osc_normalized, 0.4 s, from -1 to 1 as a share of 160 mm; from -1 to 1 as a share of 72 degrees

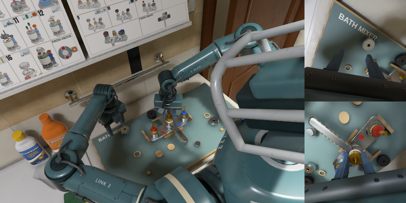R 455 2 938, 0 0 -100, 60 80 0, 30. L 531 219 941, 0 -1 -100, 29 -96 0, 56. Base. Camera -57 310 1661, 63 -29 -72, -50 -86 -9

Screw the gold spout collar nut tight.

[0.003, -0.003, 0.001, 0.000, 0.000, 0.000, -0.02, 0.000, 0.000, 0.000, 0.000, 0.000, 0.000, -0.03, 0.000, 0.000, 0.000]
